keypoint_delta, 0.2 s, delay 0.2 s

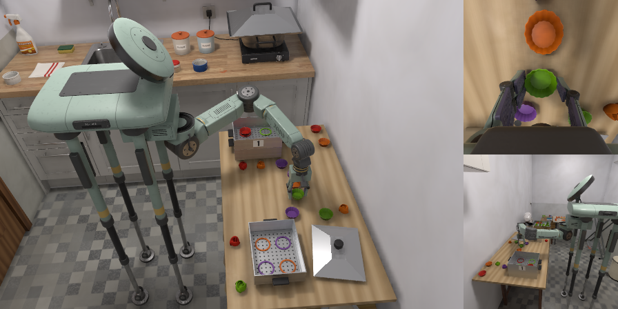R 235 1154 1042, 0 100 0, 100 0 5, 56. Base. Camera 1311, -3 66 75, 100 4 0

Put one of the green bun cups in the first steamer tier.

R483446562504500500495500500 B500500500
